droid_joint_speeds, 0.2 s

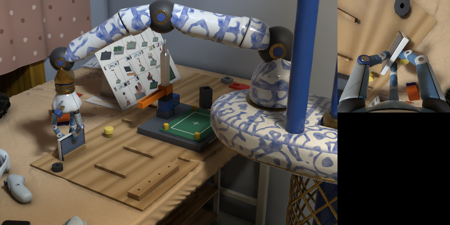R joints -23 71 12 50 -13 61 36, 615 292 79, 0 0 -100, 100 -6 0, 22, tips 0 -19 147, 17 10 147, -16 10 147. Torso joints 570. Base. Camera -429 1369 829, 48 -77 -42, -85 -53 -1

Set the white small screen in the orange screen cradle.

[0.00, 0.01, 0.00, 0.00, 0.00, -0.01, 0.00, 0.98, 0.000, 0.038, -0.020, -0.059, -0.031, -0.034, 0.058, -0.031, -0.034, 0.000, 0.000, 0.000, 0.00]
